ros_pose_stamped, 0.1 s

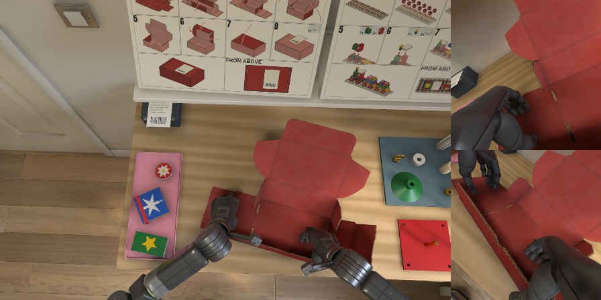R 484 70 26, -29 4 -96, 82 53 -22, 70, tips 16 2 124, 21 89 126, 4 85 124, -13 83 121, -27 86 109. L 495 314 30, 4 -14 -99, -95 -32 0, 45, tips 15 -17 125, 21 -77 126, 4 -77 125, -12 -78 122, -27 -79 109. Base. Camera 317 255 1163, 30 14 -94, 41 -91 -1
right_pose: {position: {x: 0.4841, y: 0.0702, z: 0.0262}, orientation: {x: -0.481, y: -0.864, z: 0.052, w: 0.136}}
right_gripper: {position: 0.0703}
right_thumb: {thumb_x: 0.0163, thumb_y: 0.0016, thumb_z: 0.1241}
right_index: {index_x: 0.0211, index_y: 0.0887, index_z: 0.1257}
right_middle: {middle_x: 0.0044, middle_y: 0.0851, middle_z: 0.1238}
right_ring: {ring_x: -0.0126, ring_y: 0.0826, ring_z: 0.1210}
right_little: {little_x: -0.0275, little_y: 0.0864, little_z: 0.1095}
left_pose: {position: {x: 0.4952, y: 0.3142, z: 0.0301}, orientation: {x: 0.809, y: -0.583, z: 0.058, w: 0.043}}
left_gripper: {position: 0.0450}
left_thumb: {thumb_x: 0.0148, thumb_y: -0.0166, thumb_z: 0.1245}
left_index: {index_x: 0.0211, index_y: -0.0765, index_z: 0.1256}
left_middle: {middle_x: 0.0043, middle_y: -0.0767, middle_z: 0.1252}
left_ring: {ring_x: -0.0122, ring_y: -0.0777, ring_z: 0.1215}
left_little: {little_x: -0.0275, little_y: -0.0792, little_z: 0.1093}
base: {forward: 0.0000, left: 0.0000, turn_left: 0.000}

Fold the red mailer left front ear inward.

right_pose: {position: {x: 0.4818, y: 0.0680, z: 0.0187}, orientation: {x: -0.482, y: -0.862, z: 0.060, w: 0.144}}
right_gripper: {position: 0.0706}
right_thumb: {thumb_x: 0.0153, thumb_y: 0.0040, thumb_z: 0.1247}
right_index: {index_x: 0.0211, index_y: 0.0890, index_z: 0.1257}
right_middle: {middle_x: 0.0035, middle_y: 0.0885, middle_z: 0.1251}
right_ring: {ring_x: -0.0125, ring_y: 0.0836, ring_z: 0.1214}
right_little: {little_x: -0.0276, little_y: 0.0863, little_z: 0.1095}
left_pose: {position: {x: 0.4582, y: 0.3358, z: 0.0260}, orientation: {x: 0.855, y: -0.514, z: 0.062, w: 0.039}}
left_gripper: {position: 0.0451}
left_thumb: {thumb_x: 0.0149, thumb_y: -0.0166, thumb_z: 0.1245}
left_index: {index_x: 0.0211, index_y: -0.0767, index_z: 0.1256}
left_middle: {middle_x: 0.0043, middle_y: -0.0766, middle_z: 0.1253}
left_ring: {ring_x: -0.0122, ring_y: -0.0775, ring_z: 0.1215}
base: {forward: 0.0000, left: 0.0001, turn_left: 0.000}
